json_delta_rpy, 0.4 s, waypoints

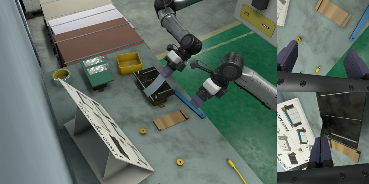R 556 -8 1002, 71 0 -71, -71 -1 -71, 0. L 544 242 1081, 34 -20 -92, -89 -38 -25, 94. Base. Camera 1030 737 1806, -29 -63 -72, -90 43 -1

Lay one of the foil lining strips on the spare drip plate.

{"right": {"position": {"x": -33.0, "y": -0.1, "z": -44.8}, "rotation": {"roll": -0.1, "pitch": 0.1, "yaw": 0.0}}, "left": {"position": {"x": 0.1, "y": 0.0, "z": 0.0}}, "base": {"forward": 0.0, "left": 0.1, "turn_left": 0.0}}
